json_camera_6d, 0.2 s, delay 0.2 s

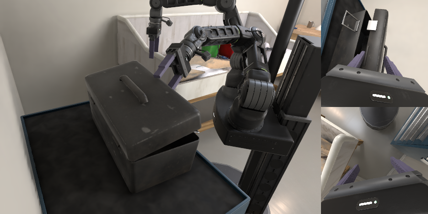R -37 -307 1242, -7 85 52, -19 50 -84, 110. L 7 -73 693, -47 72 -50, -33 -67 -66, 68. Camera 498, 7 -85 -52
{"right": {"position": [-0.037, -0.307, 1.242], "rotation": [0.979, 0.159, -0.129, -0.193, 0.501, -0.844], "gripper": 0.110}, "left": {"position": [0.007, -0.073, 0.693], "rotation": [0.816, 0.148, -0.559, -0.330, -0.675, -0.660], "gripper": 0.068}}

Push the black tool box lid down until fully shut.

{"right": {"position": [-0.037, -0.307, 1.243], "rotation": [0.979, 0.160, -0.128, -0.193, 0.501, -0.843], "gripper": 0.110}, "left": {"position": [0.012, -0.055, 0.713], "rotation": [0.823, 0.139, -0.551, -0.329, -0.673, -0.662], "gripper": 0.068}}
